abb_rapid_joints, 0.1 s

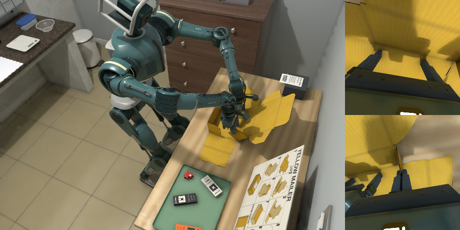R joints 103 18 -125 81 96 -55 61, 561 -96 73, 23 1 -97, 2 -100 0, 3. L joints 84 13 -105 71 79 -68 63, 555 51 17, 18 2 -98, 2 -100 -1, 105. Torso joints 376. Base. Camera 727 -926 1153, -34 57 -75, 90 43 -8
T_ROB_R: MoveAbsJ [102.9,17.7,-124.7,81.3,95.9,-55.1,60.8], vmax, fine, tool0;
T_ROB_R: g_MoveTo 2.8;
T_ROB_L: MoveAbsJ [83.8,13.4,-105.4,71.4,79.3,-67.8,63.4], vmax, fine, tool0;
T_ROB_L: g_MoveTo 105.0;
Set_torso [376.1];
Set_base [0.0,0.0,0.0];

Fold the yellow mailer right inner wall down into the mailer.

T_ROB_R: MoveAbsJ [102.1,18.5,-125.7,85.9,92.1,-54.1,65.5], vmax, fine, tool0;
T_ROB_R: g_MoveTo 4.0;
T_ROB_L: MoveAbsJ [82.8,11.9,-106.8,69.3,78.5,-68.6,63.4], vmax, fine, tool0;
Set_base [0.0,0.1,0.0];
